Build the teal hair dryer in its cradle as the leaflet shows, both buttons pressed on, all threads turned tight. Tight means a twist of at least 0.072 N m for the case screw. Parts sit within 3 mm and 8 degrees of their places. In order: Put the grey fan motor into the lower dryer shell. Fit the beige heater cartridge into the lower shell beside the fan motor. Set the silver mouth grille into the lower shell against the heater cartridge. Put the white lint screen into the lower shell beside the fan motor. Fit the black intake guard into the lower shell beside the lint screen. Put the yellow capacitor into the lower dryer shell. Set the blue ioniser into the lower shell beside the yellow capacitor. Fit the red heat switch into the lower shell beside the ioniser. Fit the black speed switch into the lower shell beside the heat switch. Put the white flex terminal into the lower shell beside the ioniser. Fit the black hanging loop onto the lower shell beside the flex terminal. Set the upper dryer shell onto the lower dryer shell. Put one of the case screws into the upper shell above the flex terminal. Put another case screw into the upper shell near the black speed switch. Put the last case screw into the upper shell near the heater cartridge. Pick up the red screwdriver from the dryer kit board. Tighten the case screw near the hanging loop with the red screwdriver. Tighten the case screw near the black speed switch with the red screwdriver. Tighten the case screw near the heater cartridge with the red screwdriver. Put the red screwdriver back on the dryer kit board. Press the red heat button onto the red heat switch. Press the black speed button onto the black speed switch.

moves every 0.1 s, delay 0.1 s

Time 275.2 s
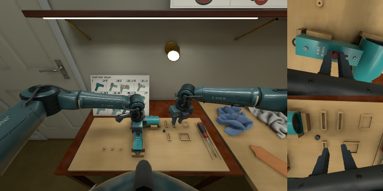C539 R547617332500600499597500525028e607542292 L493624322499600500502500600015e421551308 E500538

L500501500500500500510
L500501500500500500505
hold
hold
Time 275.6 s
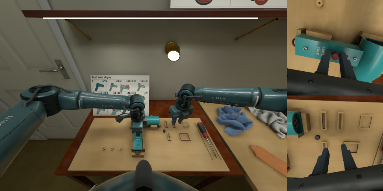C539 R547617332500600499597500525028e607542291 L493624322499600500502500600020e421551308 E500538

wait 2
L500499500
L500493500
R499500500 L498486500
R492497500 L488479498
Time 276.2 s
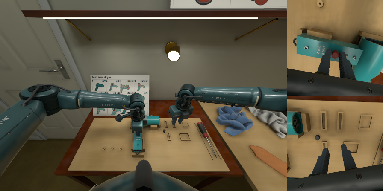C539 R547617332500600499597500525028e607542291 L493622322499600500502500600020e421550308 E500538

R483496500 L476475496
R471500500e481498515 L465476494500500499500
R464507500 L458479493
R473521500 L454481493
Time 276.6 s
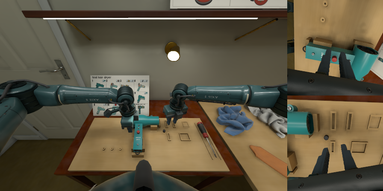C539 R538617333501600499597500525028e602542295 L481612320500600500502500600020e411545304 E500538

R487533500 L454482492
R496530500 L454482492
R499520500 L454482493
R500514499 L454482492500500500500
